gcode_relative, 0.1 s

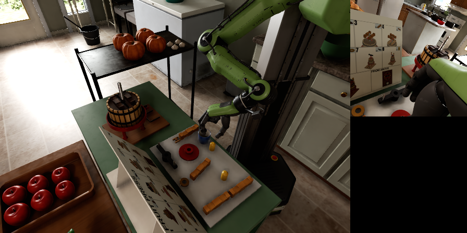R 240 -461 220, 11 -21 -97, -47 -87 14, 33, tips 15 23 124, 24 71 126, 6 71 125, -10 40 66. Base. Camera 721 -654 771, -73 10 -68, 15 99 -2

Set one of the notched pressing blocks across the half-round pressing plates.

G91 G1 X-1.0 Y-0.6 Z-6.0 A0.4 B0.3 C-1.0 S32.9
